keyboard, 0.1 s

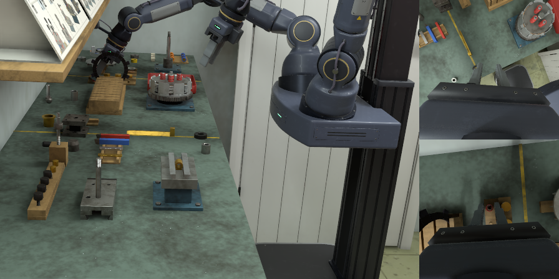R -352 480 1972, -50 87 -5, -9 0 100, 24. L 17 313 1532, -38 91 18, 42 -1 91, 30. Base. Camera 507, 2 33 94, 100 -7 0

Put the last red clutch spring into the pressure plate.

R> x24
